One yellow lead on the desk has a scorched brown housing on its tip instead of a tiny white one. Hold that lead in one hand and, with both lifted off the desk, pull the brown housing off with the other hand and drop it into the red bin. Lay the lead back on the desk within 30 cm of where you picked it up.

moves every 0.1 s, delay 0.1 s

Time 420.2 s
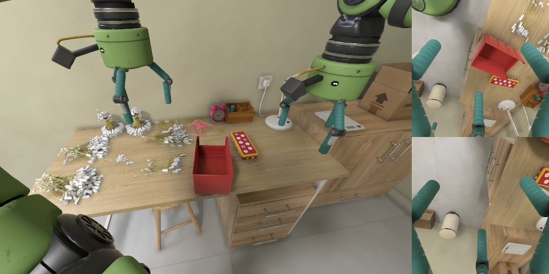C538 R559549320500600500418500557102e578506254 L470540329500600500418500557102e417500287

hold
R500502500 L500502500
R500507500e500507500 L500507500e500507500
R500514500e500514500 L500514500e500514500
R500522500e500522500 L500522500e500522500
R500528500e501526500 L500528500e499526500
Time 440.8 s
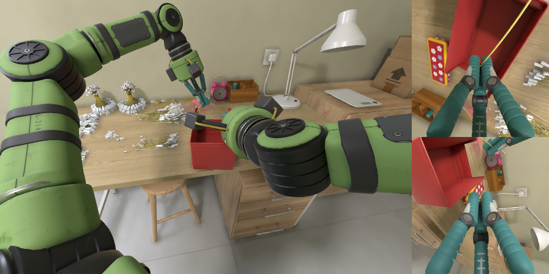C538 R517549334482537591467410530006e581500247 L502556372540592492432523430004e436520324

R497509522488499508500 L475504522509520509500
R497509522488499508500 L476505522509520509500
R497509521488499509500 L476506521509521509500
R497509520489500509500 L477507521509521509500
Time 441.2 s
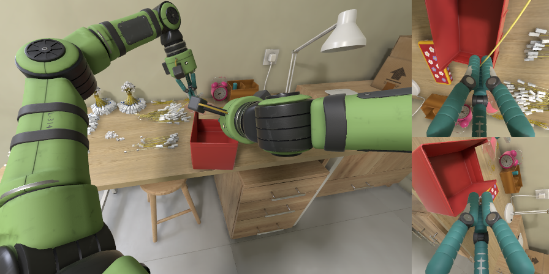C538 R516552342478548585476413543006e578502250 L493557379528596494416522451004e441520326

R498508519489500509500 L478508520509521509500
R497508518489500509500 L478510520509521509500
R498508518489499509500 L478512521509521509500
R497510520489499508500 L474518524510521509500
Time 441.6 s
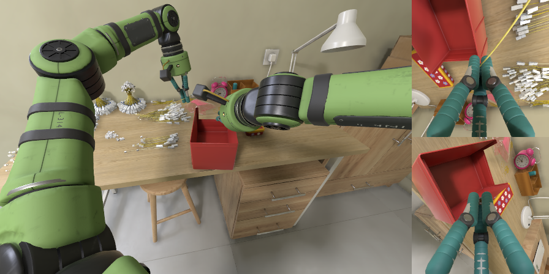C538 R515555349472557578484418555006e576505254 L486560386517598498404516475004e444520327

R497512523490499507500 L470525528509521509500
R496515525490500507500 L468532530509521508500
R495517526490500507500 L469537529509521508500
R496518525490500508500 L471540528510521508500
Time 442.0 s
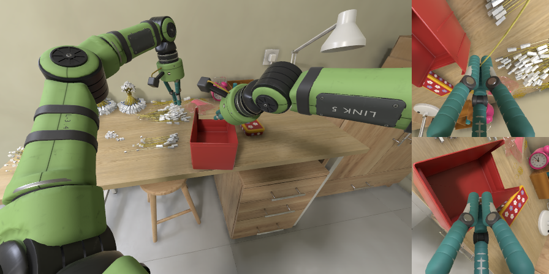C538 R514559356466563570491424565006e577515262 L476567395508600505400508501004e444523329

R497519524490499508500 L472540526510520509500
R497518520491499507500 L476536522508518508500
R498515517492500506500 L480530518507515506500
R498509510 L488519511504509504500
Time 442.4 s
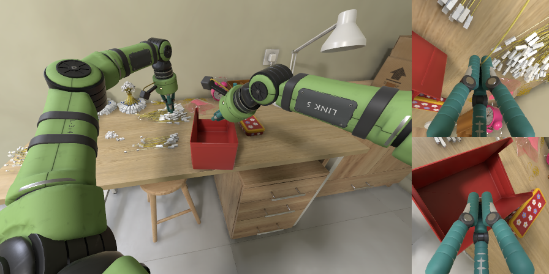C538 R513565364460568561497432573006e573528270 L467580403500599515403497525004e441529330

R499504505 L494509505
R500501501
hold
hold
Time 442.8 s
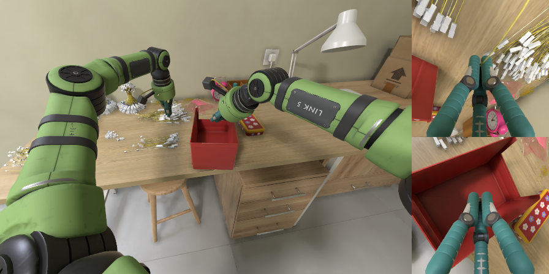C538 R512568367458569559499435576006e570532272 L464585406498598518406492532004e440531330

hold
R500512500
R500524500 L500501500
R501534500 L501508500500501500500
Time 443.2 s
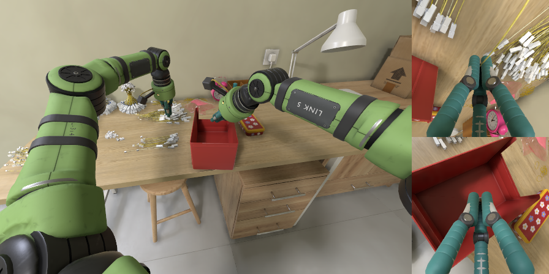C538 R513568367458569559499435576006e570532272 L464585406498598518406492532004e440531330

R501534500500500501516 L501517501
R501524500 L501528501
R500513500500499500516 L500533501500500499500e498509502
R500502499 L500535501e500508502
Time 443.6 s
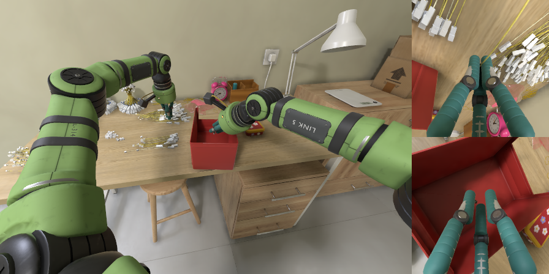C538 R513579367458569559500435576022e572537273 L464590406498598518406492533004e439533331

R500497499500500500503 L499532502e502506502
R501491498 L500526502e503505502
R502486497 L500521502e504503502
R503477496 L500515501e504502502
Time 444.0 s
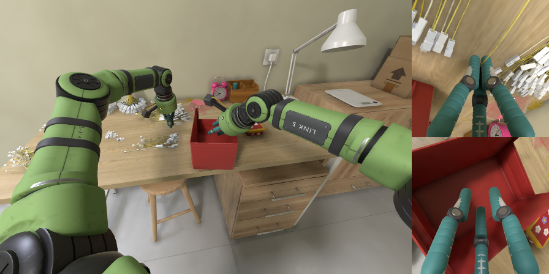C538 R513579367458569559499435576028e572537272 L464601407499598518406493533004e440535332

R504469494 L500511501500500500510e504501501
R507460491
R508456489
R508458488 L500496499
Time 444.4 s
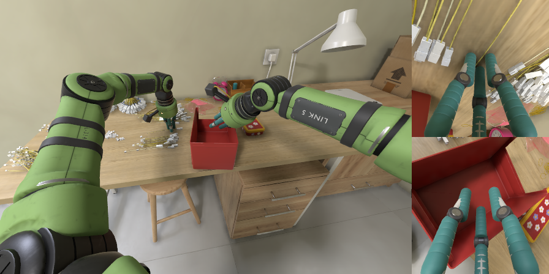C538 R514570365458569559499435576028e574532271 L464605407499598518406493533016e441536332

R507464489e505479490 L500490499
R505476493 L500479498
L500469498500500500510
R501497499 L500457498
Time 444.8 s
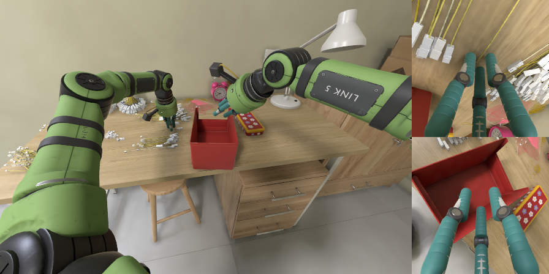C538 R517557361458569559499435576028e576525267 L464602407499598518406493533016e441535332

L500450499500500500511
L500449498
L500454498
L500469498
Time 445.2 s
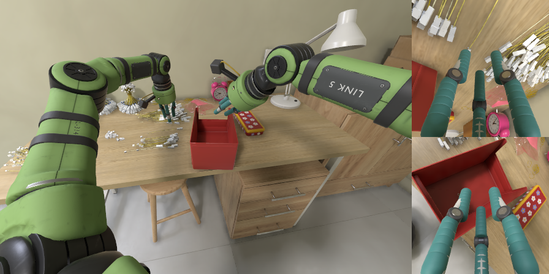C538 R517556361458569559499435576028e576524267 L464587406499598518406493533031e441529330

hold
hold
hold
hold
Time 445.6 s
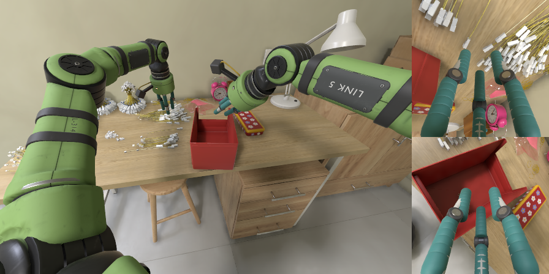C538 R517556361458569559499435576028e576524267 L464579406499598518406493533031e442526329

L500500500
hold
hold
hold
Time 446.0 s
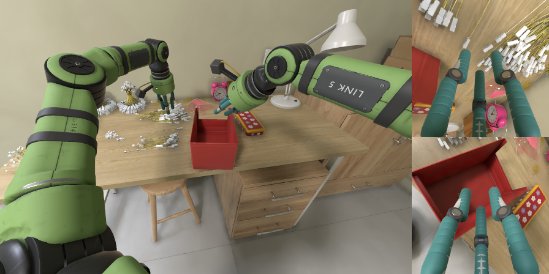C538 R517556361458569559499435576028e576524267 L464579406499598518406493533031e442526329

hold
hold
hold
hold
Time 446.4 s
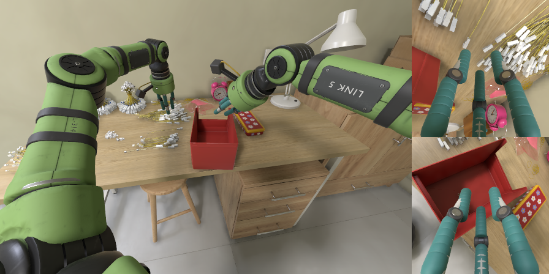C538 R517556361458569559499435576028e576524267 L464579406499598518406493533031e442526329

hold
hold
hold
hold
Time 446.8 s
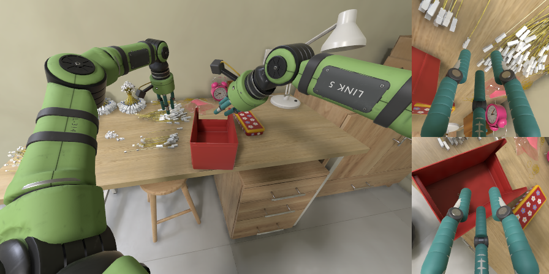C538 R517556361458569559499435576028e576524267 L464579406499598518406493533031e442526329

hold
hold
hold
hold
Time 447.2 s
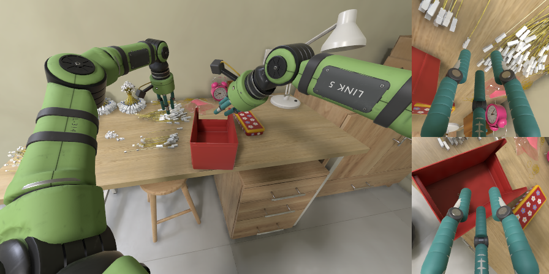C538 R517556361458569559499435576028e576524267 L464579406499598518406493533031e442526329

done
